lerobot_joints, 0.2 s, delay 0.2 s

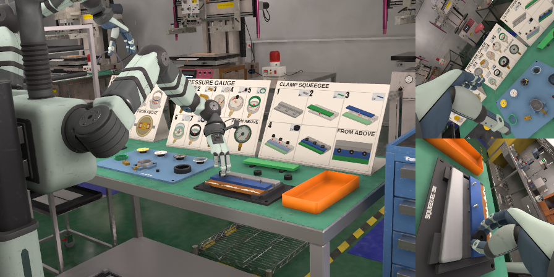R joints 126 -13 4 82 45 -65 104, 486 -244 847, 0 0 -100, -64 -77 0, 18, tips 15 24 104, 20 53 104, 5 55 105, -8 34 49. L joints 170 17 56 86 75 -42 -28, 442 124 1218, 0 0 -100, -100 0 0, 81, tips 13 10 103, 18 -89 104, 3 -89 105, -11 -90 102. Torso joints 627. Base. Camera -610 -1126 1298, 74 63 -24, 64 -77 -6
{"right_j1.pos": 125.6, "right_j2.pos": -13.3, "right_j3.pos": 3.7, "right_j4.pos": 82.5, "right_j5.pos": 45.1, "right_j6.pos": -65.2, "right_j7.pos": 104.1, "right_grip.pos": 22, "right_thumb_x.pos": 15.2, "right_thumb_y.pos": 23.9, "right_thumb_z.pos": 104.1, "right_index_x.pos": 19.6, "right_index_y.pos": 53.5, "right_index_z.pos": 104.4, "right_middle_x.pos": 4.6, "right_middle_y.pos": 54.8, "right_middle_z.pos": 104.7, "right_ring_x.pos": -8.3, "right_ring_y.pos": 33.9, "right_ring_z.pos": 49.0, "left_j1.pos": 169.7, "left_j2.pos": 16.8, "left_j3.pos": 56.3, "left_j4.pos": 85.9, "left_j5.pos": 74.6, "left_j6.pos": -41.6, "left_j7.pos": -27.6, "left_grip.pos": 100, "left_thumb_x.pos": 12.6, "left_thumb_y.pos": 10.3, "left_thumb_z.pos": 103.3, "left_index_x.pos": 17.7, "left_index_y.pos": -89.0, "left_index_z.pos": 104.3, "left_middle_x.pos": 3.4, "left_middle_y.pos": -89.5, "left_middle_z.pos": 105.3, "left_ring_x.pos": -10.6, "left_ring_y.pos": -90.1, "left_ring_z.pos": 102.1, "t1.pos": 626.9, "forward.pos": 0.0, "left.pos": 0.0, "turn_left.pos": 0.0}

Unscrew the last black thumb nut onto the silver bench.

{"right_j1.pos": 138.5, "right_j2.pos": -11.3, "right_j3.pos": 11.9, "right_j4.pos": 109.2, "right_j5.pos": 40.2, "right_j6.pos": -23.0, "right_j7.pos": 73.8, "right_grip.pos": 4, "right_thumb_x.pos": 11.1, "right_thumb_y.pos": 37.8, "right_thumb_z.pos": 99.2, "right_index_x.pos": 19.5, "right_index_y.pos": 49.8, "right_index_z.pos": 102.7, "right_middle_x.pos": 4.5, "right_middle_y.pos": 48.0, "right_middle_z.pos": 101.7, "right_ring_x.pos": -8.2, "right_ring_y.pos": 34.6, "right_ring_z.pos": 48.3, "left_j1.pos": 169.7, "left_j2.pos": 16.8, "left_j3.pos": 56.2, "left_j4.pos": 85.8, "left_j5.pos": 74.6, "left_j6.pos": -41.6, "left_j7.pos": -27.7, "left_grip.pos": 100, "left_thumb_x.pos": 12.6, "left_thumb_y.pos": 10.3, "left_thumb_z.pos": 103.3, "left_index_x.pos": 17.7, "left_index_y.pos": -89.0, "left_index_z.pos": 104.3, "left_middle_x.pos": 3.4, "left_middle_y.pos": -89.5, "left_middle_z.pos": 105.3, "left_ring_x.pos": -10.6, "left_ring_y.pos": -90.1, "left_ring_z.pos": 102.1, "t1.pos": 626.3, "forward.pos": 0.0, "left.pos": 0.0, "turn_left.pos": 0.0}
